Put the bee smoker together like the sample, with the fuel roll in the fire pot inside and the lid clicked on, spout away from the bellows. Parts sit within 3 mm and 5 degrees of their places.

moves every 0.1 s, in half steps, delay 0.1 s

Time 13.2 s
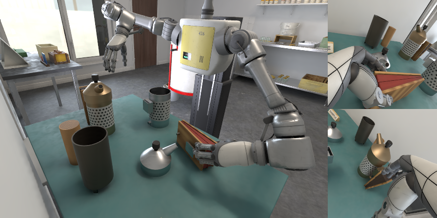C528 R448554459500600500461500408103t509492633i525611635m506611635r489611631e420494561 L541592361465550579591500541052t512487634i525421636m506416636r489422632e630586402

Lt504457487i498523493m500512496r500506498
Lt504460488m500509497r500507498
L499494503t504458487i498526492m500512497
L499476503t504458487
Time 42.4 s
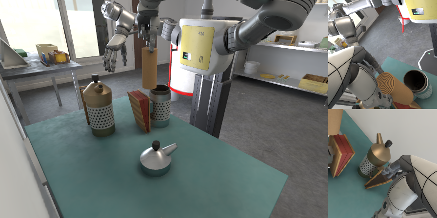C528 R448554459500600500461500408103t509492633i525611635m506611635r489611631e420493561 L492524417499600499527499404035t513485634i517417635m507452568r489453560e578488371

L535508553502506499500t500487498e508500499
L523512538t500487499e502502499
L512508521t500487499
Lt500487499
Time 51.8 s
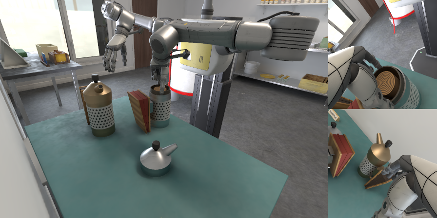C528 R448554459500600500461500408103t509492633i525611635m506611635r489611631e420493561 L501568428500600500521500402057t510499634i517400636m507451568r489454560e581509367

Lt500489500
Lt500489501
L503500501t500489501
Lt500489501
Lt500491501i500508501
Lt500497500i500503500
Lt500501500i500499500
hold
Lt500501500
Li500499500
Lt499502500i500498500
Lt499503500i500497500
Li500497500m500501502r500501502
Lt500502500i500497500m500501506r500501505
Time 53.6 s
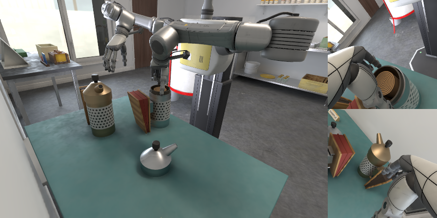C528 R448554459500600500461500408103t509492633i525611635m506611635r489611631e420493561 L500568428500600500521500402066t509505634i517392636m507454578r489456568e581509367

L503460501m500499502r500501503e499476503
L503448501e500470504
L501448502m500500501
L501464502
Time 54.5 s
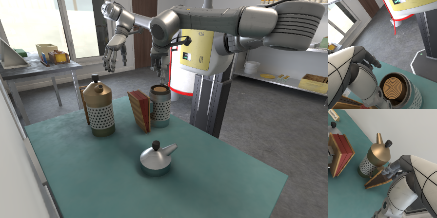C528 R448554459500600500461500408103t509492633i525611635m506611635r489611631e420494561 L501557428500600500521500402067t509506634i517392636m507453580r489457571e582502368

L500478461500502500500t501493500i499507500
L502488437500504500500t501491500i499509500
L500506416500508500500t502491500i500510500
L500520404500510500500t501491500i500510500
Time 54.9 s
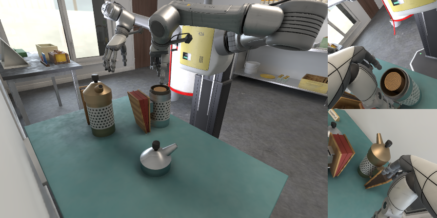C528 R448554459500600500461500408103t509492633i525611635m506611635r489611631e420494561 L500555420500600500520500402056t510499634i516400636m507453580r489457571e584502367

L498528400497512499500t501491500i500509500e497520497
L500534399497514499500t501491500i500510500e489520498
L499536402498514501500t501491500i500510500e482524498
L499540402498514501500t501492500i500505500
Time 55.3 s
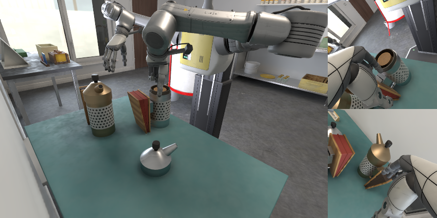C528 R448554459500600500461500408103t509492633i525611635m506611635r489611631e420493561 L500561396500600501510501400037t512487634i516415636m507453580r489457571e585508367

L499544402497514499500t501492500i500505500
L500548406497514499500t499502499i500505499
L499548408497512499500t500498499i501510498m500500498r500500498
L499548419497510499500t500499500i500501500m500500501r500500501
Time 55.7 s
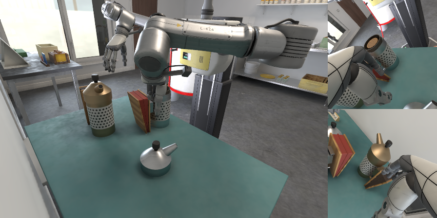C528 R448554459500600500461500408103t509492633i525611635m506611635r489611631e420493561 L500571375500600501500501400028t513481634i516422635m507453580r489457571e579515367

L498546432496508500500t501496500m500500501r500500501e459524505
L499542453t500499500i500499500m500500501r500500501e468520506
L501536470t501498500i500499500e476518505
L501522487
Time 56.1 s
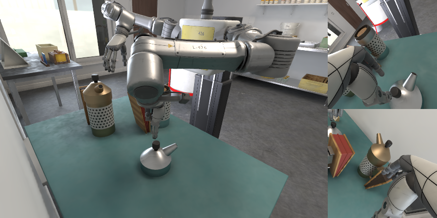C528 R448554459500600500461500408103t509492633i525611635m506611635r489611631e420493561 L499580362500600501495501400024t514478634i517422635m507453580r489457572e574519367

hold
L501498502
hold
L501498502500500500500
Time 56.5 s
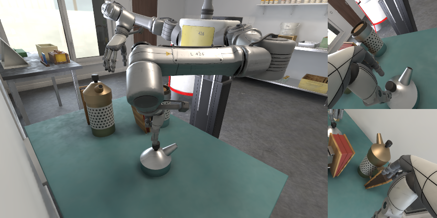C528 R448554459500600500461500408103t509492633i525611635m506611635r489611631e420493561 L499583360500600500495500400023t514477634i517422635m507453580r489457571e573520368

hold
L501506502t500498500i499503500
L501522502t501496500i500505500
L501532502i500505500
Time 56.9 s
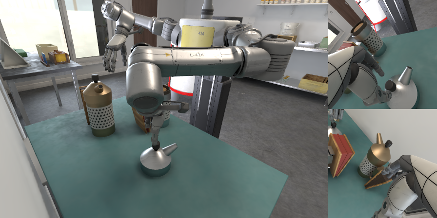C528 R448554459500600500461500408103t509492633i525611635m506611635r489611631e420493561 L499584360500600500495500400022t514476634i516423636m507453580r489457571e573521368

L501530502t501496500i500506500
L503524501t501497500i500505500
L503514501t500497500i500506500
L501506504t501497501i500501500
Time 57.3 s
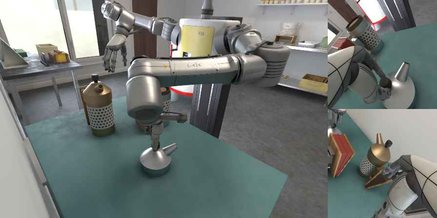C528 R448554459500600500461500408103t509492633i525611635m506611635r489611631e420493561 L499591360500600500495500400014t515471634i516429636m507453580r489457571e572524368

L501502504t501497500
Lt500496499i501506498
Lt501481494i503522493m500500497r500499498
Lt503468487i506534485r500500497
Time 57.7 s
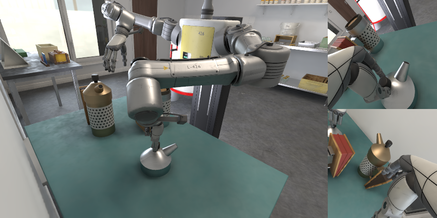C528 R448554459500600500461500408103t509492633i525611635m506611635r489611631e420493561 L499591360500600500495500400011t515469634i517432635m507453580r489457571e572525368

Lt504462483i507538481m500500496r500500497
Lt504462483m500500497r500500497
Lt504462483i507537481m500500497r500500497
Lt504462483m500500497r500500497
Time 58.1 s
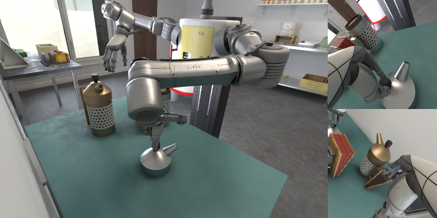C528 R448554459500600500461500408103t509492633i525611635m506611635r489611631e420493561 L499591360500600500495500400008t516468634i517433635m507453575r489456567e572525368

Lt504462483m500500497r500500497
Lt504462483m500500497r500499497
L501488502t504462483m500500497r500499497
L501466504t504462483m500500497r500499497
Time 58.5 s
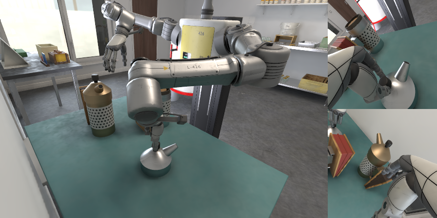C528 R448554459500600500461500408103t509492633i525611635m506611635r489611631e420493561 L499591360500600500495500400009t516468634i517433635m507453571r489456563e572525368

L503440507t504462483m500499497
L503418514500496500500t504462483r500499499e507456495
L502404523500494500500t504462483r499498499e513450499
L500396534500492500500t504462483m500499499e515454499
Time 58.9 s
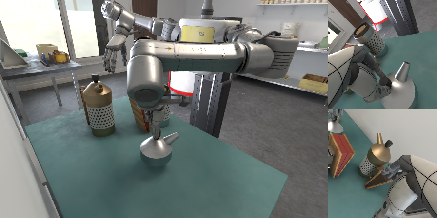C528 R448554459500600500461500408103t509492633i525611635m506611635r489611631e420493561 L499575362500600500498500400009t516468634i517433635m507452568r489454561e575516367

L501396547500490500500t504462483e517450500
L501402559502488499500t504462483e522452502
L501408570502486499500t504462483e520454503
L503414580503486501500t504462483
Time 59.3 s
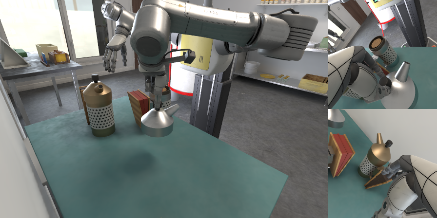C528 R448554459500600500461500408103t509492633i525611635m506611635r489611631e420493561 L499556372500600499505499400009t516468634i517433635m507451568r488453560e580508367

L503426591503488501500t504462483
L503434597502486499500t504462483
L502444602502486499500t504462483
L500454607503488501500t504462483e507470506
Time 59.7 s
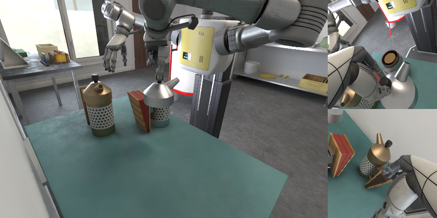C528 R448554459500600500461500408103t509492633i525611635m506611635r489611631e420493561 L499540395500600499516499401009t516468634i517433635m507451568r488453560e586497368

L502466613503488501500t504462483e500472506
L503480614502488499500t504462483e493480505
L502496606503490501500t504462483e484488504
L501512594503494501500t504462483e482494503
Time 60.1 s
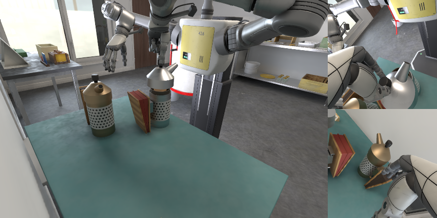C528 R448554459500600500461500408103t509492633i525611635m506611635r489611631e420493561 L500535416501600499524499403009t516468634i517433635m507451568r488453560e586492369

L502526572503496501500t504462483
L500534545t504462483
L500530523t504462483
L502516510t505462483
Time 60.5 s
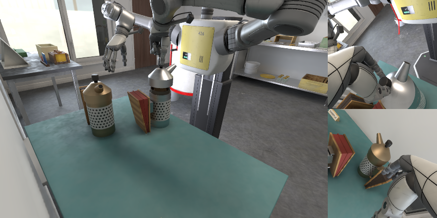C528 R448554459500600500461500408103t509492633i525611635m506611635r489611631e420493561 L500541429500600500526500404009t516468634i517433635m507451568r488453560e583492370

Lt505462483
Lt505462483
Lt505462483
L500504500t505462483
L499514498499498498500t505462483
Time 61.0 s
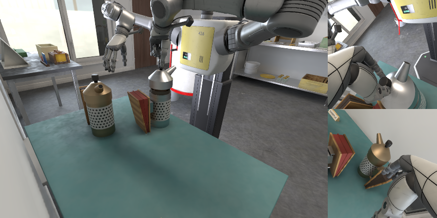C528 R448554459500600500461500408103t509492633i525611635m506611635r489611631e420493561 L500542429500600500526500403009t516468634i517433635m507451568r488453560e583493369

L500522500501496497500t505462483
L503524501t505462483
L503522501t505462483
L503520501t505462483
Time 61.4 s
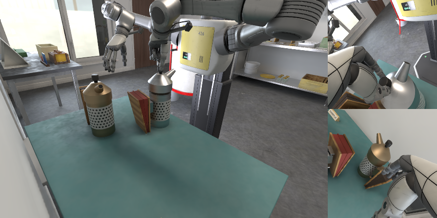C528 R448554459500600500461500408103t509492633i525611635m506611635r489611631e420493561 L499547429501600501528501404009t516468634i517433635m507451568r488453560e582496369

L503516501t505462483
L503514501t505462483
L501514502t505462483e496504500
L501514502t505462483e496502500
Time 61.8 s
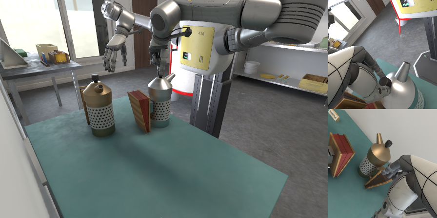C528 R448554459500600500461500408103t509492633i525611635m506611635r489611631e420493561 L499551429501600501528501404009t516468634i517433635m507451568r488453560e582498368

L503516501t505462483
L503522501t505463483
L502526499t504463483i507538480
Lt504463483
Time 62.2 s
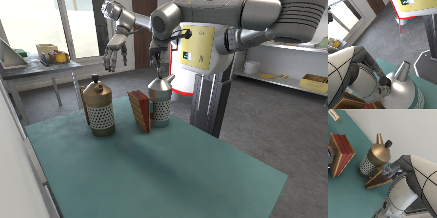C528 R448554459500600500461500408103t509492633i525611635m506611635r489611631e420493561 L499552429500600501528500404009t516467634i517433635m507451568r488453560e582497368

Lt504463484
Lt504463484
Lt504463484
L503518501t502478493i503522492
L503506501500500500500t500498500i500502500
L503500501t500501500i500499500
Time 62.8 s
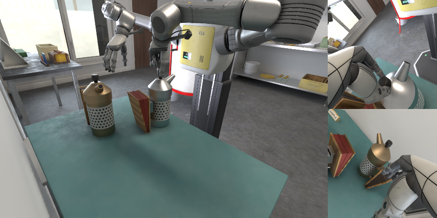C528 R448554459500600500461500408103t509492633i525611635m506611635r489611631e420493561 L499552429501600501528500404010t515469633i517434635m507451568r488453560e582498368

hold
L503500501i501500500
Lt500500499i501500500
L503488501t499504500i500496500
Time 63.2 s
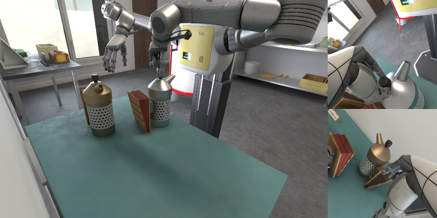C528 R448554459500600500461500408103t509492633i525611635m506611635r489611631e420493561 L499552429501600501528501404013t515470634i517431635m507451568r488453560e582498368

L503466501t499507500i500492500m500501505r500502505
L506444504i499492500m500502508r501503507
L513430512t499502501i499496500m500502508r501503507e509464507
L524428523m499500506r500501506
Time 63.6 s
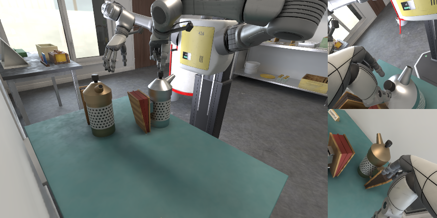C528 R448554459500600500461500408103t509492633i525611635m506611635r489611631e420493561 L500544429500600501528501404022t514477633i517423635m507453574r489456566e583495369

L536432531m499500505r500500504
L539438534m500500502
L536446533m500500502r500500501
L529460525
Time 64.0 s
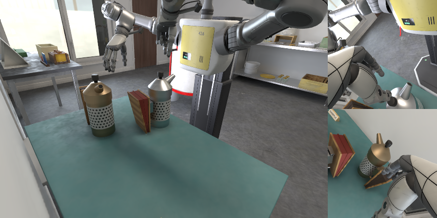C528 R448554459500600500461500408103t509492633i525611635m506611635r489611631e420493561 L507530436500600500528500404022t514476634i516423635m507453579r489456571e587487371

L516482513
hold
L500500500
hold
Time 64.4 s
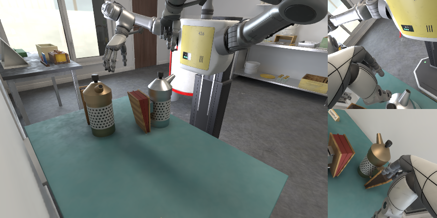C528 R448554459500600500461500408103t509492633i525611635m506611635r489611631e420493561 L510526438500600501528500404022t514476634i516423635m507453580r489456571e589484372

hold
hold
hold
hold
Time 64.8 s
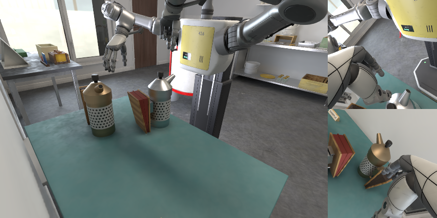C528 R448554459500600500461500408103t509492633i525611635m506611635r489611631e420493561 L509526438501600501528501404022t514476634i516423635m507453580r489456571e589484372

hold
hold
hold
hold
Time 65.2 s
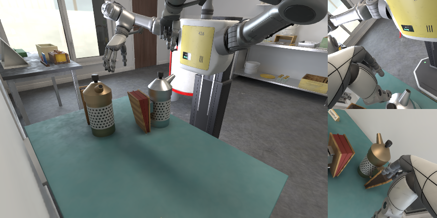C528 R448554459500600500461500408103t509492633i525611635m506611635r489611631e420493561 L509526438501600501528501404022t514476634i516423635m507453580r489456571e589484372

done
